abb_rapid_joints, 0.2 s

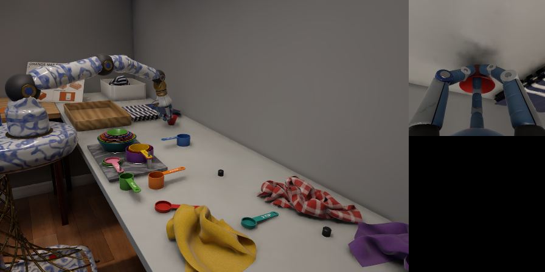R joints -18 71 -2 39 3 55 -68, 741 219 46, 26 9 -96, 8 99 11, 12, tips 0 -12 147, 12 7 147, -14 8 147. Torso joints 578. Base. Camera 65 -1258 503, 50 80 -33, 85 -52 4
MoveAbsJ [-18.4,71.1,-2.1,38.6,2.8,54.6,-68.0], vmax, fine, tool0;
g_MoveTo 11.5;
Set_thumb [0.0,-12.0,146.6];
Set_index [11.6,6.7,146.9];
Set_middle [-13.7,8.0,146.5];
Set_torso [577.6];
Set_base [0.0,0.0,0.0];

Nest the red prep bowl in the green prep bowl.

MoveAbsJ [-18.4,70.2,-2.2,40.1,2.7,54.4,-68.0], vmax, fine, tool0;
g_MoveTo 2.4;
Set_thumb [0.0,-7.0,146.6];
Set_index [6.7,3.7,146.9];
Set_middle [-9.7,5.5,146.5];
